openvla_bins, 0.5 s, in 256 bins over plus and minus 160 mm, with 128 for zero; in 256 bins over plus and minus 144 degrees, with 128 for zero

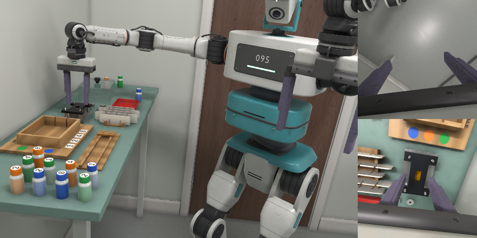R -388 -71 1219, -9 94 34, -100 -9 0, 56. L 276 32 653, -9 94 34, 74 29 -61, 128. Base. Camera 457, 9 -94 -34

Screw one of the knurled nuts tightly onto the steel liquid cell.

137 92 204 130 108 121 68 128 128 128 128 128 128 255 128 128 128
